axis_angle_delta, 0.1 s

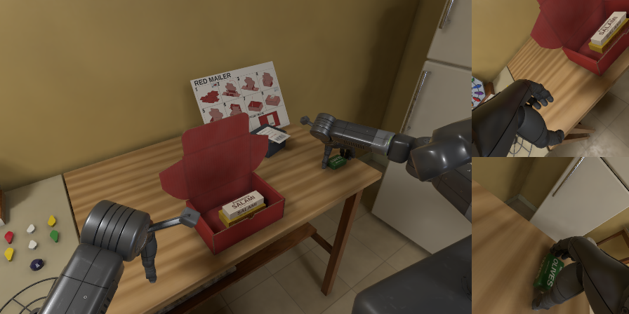R 655 -350 858, 1 -7 -100, 17 -98 7, 92, tips 15 -7 124, 21 100 125, 4 100 125, -13 101 122, -28 100 105. L 389 363 991, -7 0 -100, -99 10 7, 56, tips 15 -11 125, 21 -82 125, 4 -82 126, -13 -83 122, -27 -85 110. Base. Camera -10 342 1496, 75 -32 -57, -40 -91 -2

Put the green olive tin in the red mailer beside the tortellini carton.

right position: 0.0 0.0 0.0; gripper: 8.2; thumb: 0.0 0.5 0.0; index: 0.0 -0.6 0.0; middle: 0.0 -0.5 0.0; ring: 0.0 -0.4 0.0; little: 0.0 -0.1 0.1
left position: 0.0 0.0 0.0; gripper: 5.6; thumb: 0.0 0.0 0.0; index: 0.0 0.0 0.0; middle: 0.0 0.0 0.0; ring: 0.0 0.0 0.0
base: 0.0 0.0 0.0
